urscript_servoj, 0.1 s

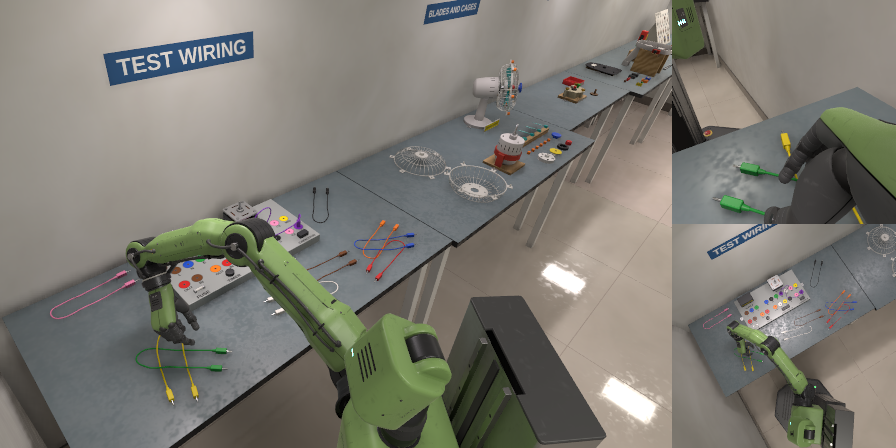R joints -51 139 63 97 84, 431 -383 67, -53 2 -85, 14 99 -7, 14, tips 15 26 124, 15 68 125, 6 43 74, -10 40 66. Torso joints 404. Base. Camera 251 341 957, -15 -78 -61, -99 12 9
servoj([-0.8972, 2.4326, 1.0971, 1.6857, 1.4745])
rq_move(217)
set_thumb([0.015, 0.026, 0.124])
set_index([0.015, 0.068, 0.125])
set_middle([0.006, 0.043, 0.074])
set_ring([-0.010, 0.040, 0.066])
set_torso([0.404])
set_base([0.000, 0.000, 0.0000])

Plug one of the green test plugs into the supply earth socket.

servoj([-0.9002, 2.4265, 1.1046, 1.6911, 1.4824])
rq_move(216)
set_middle([0.006, 0.044, 0.074])
set_ring([-0.010, 0.041, 0.065])
set_base([0.000, 0.000, 0.0001])
